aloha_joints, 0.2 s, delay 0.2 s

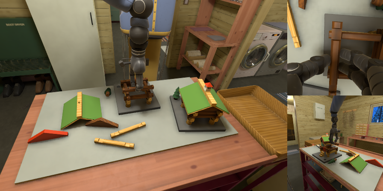R joints 103 22 -114 107 -70 7 -22, 701 -33 162, -1 -1 -100, -96 -28 1, 13, tips 0 -19 176, 15 17 178, -15 17 178. Torso joints 817. Base. Camera 1296 -7 617, -76 1 -65, -2 100 5
[1.805, 0.383, -1.982, 1.876, -1.217, 0.118, -0.388, 0.09, 0.000, -0.019, 0.176, 0.015, 0.017, 0.178, -0.015, 0.017, 0.178, 0.817, 0.000, 0.000, 0.000]

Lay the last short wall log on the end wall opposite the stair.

[1.789, 0.378, -1.984, 1.879, -1.212, 0.107, -0.378, 0.00, 0.000, -0.010, 0.173, 0.015, 0.009, 0.175, -0.015, 0.009, 0.176, 0.817, 0.000, 0.000, 0.000]
